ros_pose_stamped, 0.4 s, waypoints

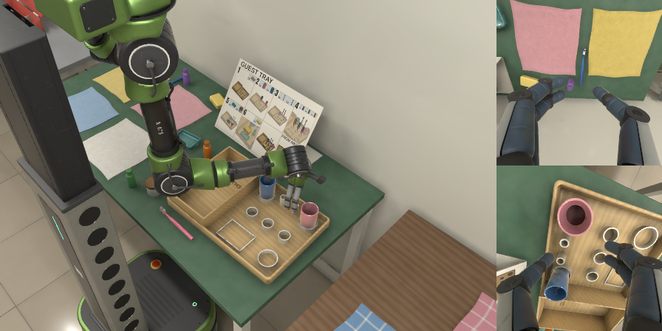R 445 -372 134, -3 -2 -100, -91 -40 3, 75, tips 0 -47 145, 12 45 147, -12 45 147. L 571 525 282, 0 0 -100, 5 100 0, 40, tips 0 29 146, 12 -28 146, -12 -28 146. Base. Camera -362 -972 1312, 49 49 -72, 72 -70 0
right_pose: {position: {x: 0.4448, y: -0.3724, z: 0.1341}, orientation: {x: 0.838, y: -0.546, z: -0.006, w: 0.014}}
right_gripper: {position: 0.0751}
right_thumb: {thumb_x: 0.0000, thumb_y: -0.0469, thumb_z: 0.1453}
right_index: {index_x: 0.0115, index_y: 0.0453, index_z: 0.1467}
right_middle: {middle_x: -0.0115, middle_y: 0.0453, middle_z: 0.1466}
left_pose: {position: {x: 0.5708, y: 0.5251, z: 0.2822}, orientation: {x: 0.025, y: 1.000, z: -0.002, w: 0.001}}
left_gripper: {position: 0.0398}
left_thumb: {thumb_x: 0.0000, thumb_y: 0.0291, thumb_z: 0.1457}
left_index: {index_x: 0.0115, index_y: -0.0278, index_z: 0.1464}
left_middle: {middle_x: -0.0115, middle_y: -0.0278, middle_z: 0.1464}
base: {forward: 0.0000, left: 0.0000, turn_left: 0.000}

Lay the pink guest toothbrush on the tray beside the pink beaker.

right_pose: {position: {x: 0.3944, y: -0.2884, z: 0.1375}, orientation: {x: 0.946, y: -0.322, z: -0.010, w: 0.017}}
right_gripper: {position: 0.0771}
right_thumb: {thumb_x: 0.0000, thumb_y: -0.0475, thumb_z: 0.1452}
right_index: {index_x: 0.0115, index_y: 0.0468, index_z: 0.1467}
right_middle: {middle_x: -0.0115, middle_y: 0.0462, middle_z: 0.1466}
left_pose: {position: {x: 0.5707, y: 0.5251, z: 0.2822}, orientation: {x: 0.025, y: 1.000, z: -0.002, w: 0.001}}
left_gripper: {position: 0.0397}
left_thumb: {thumb_x: 0.0000, thumb_y: 0.0293, thumb_z: 0.1457}
left_index: {index_x: 0.0115, index_y: -0.0271, index_z: 0.1462}
left_middle: {middle_x: -0.0115, middle_y: -0.0271, middle_z: 0.1462}
base: {forward: -0.0001, left: 0.0001, turn_left: 0.000}
